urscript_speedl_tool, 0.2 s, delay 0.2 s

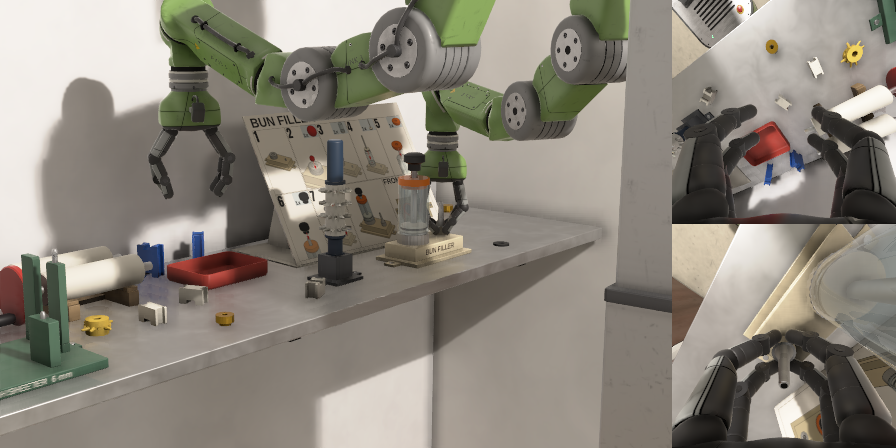R 201 414 1971, 0 100 0, -100 0 5, 3, tips 19 -9 146, 18 10 146, -18 7 145, -18 -7 145. L -223 272 1591, 0 100 0, -96 0 -27, 60, tips 18 38 147, 18 -38 147, -18 -37 147, -18 37 147. Base. Camera 466, 0 20 98, 100 0 0

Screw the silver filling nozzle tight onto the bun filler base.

speedl(in_tool([-0.001, -0.005, 0.001, 0.03, 0.03, -1.91]), a=5) # right
rq_move(226) # right
set_thumb([0.002, 0.015, 0.001]) # right
set_index([0.000, -0.013, 0.007]) # right
set_middle([0.000, -0.013, 0.000]) # right
set_ring([0.000, 0.010, 0.001]) # right
speedl(in_tool([0.000, 0.000, 0.000, 0.00, 0.00, 0.00]), a=5) # left
rq_move(132) # left
set_thumb([0.000, 0.000, 0.000]) # left
set_index([0.000, 0.000, 0.000]) # left
set_middle([0.000, 0.000, 0.000]) # left
set_ring([0.000, 0.000, 0.000]) # left
set_base([0.000, 0.000, 0.00])
